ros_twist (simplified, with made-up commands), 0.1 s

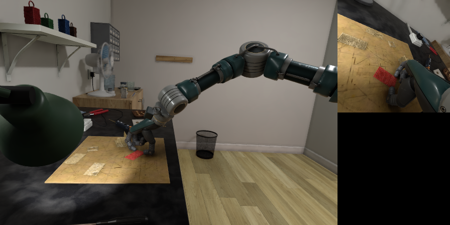R 388 -723 0, 0 0 -100, 25 -97 0, 17, tips 17 24 107, 17 69 108, 6 44 69, -10 41 62, -21 39 56. Camera 810 -240 288, -74 -64 -22, -66 75 6

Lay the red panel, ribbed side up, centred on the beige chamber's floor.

twist: {linear: {x: 0.001, y: 0.002, z: 0.021}, angular: {x: -0.03, y: -0.02, z: 0.00}}
gripper: {position: 0.003}
thumb: {thumb_x: 0.000, thumb_y: 0.000, thumb_z: 0.000}
index: {index_x: 0.000, index_y: 0.000, index_z: 0.000}
middle: {middle_x: 0.000, middle_y: 0.000, middle_z: -0.010}
ring: {ring_x: 0.001, ring_y: 0.004, ring_z: -0.014}
little: {little_x: 0.004, little_y: 0.005, little_z: -0.010}
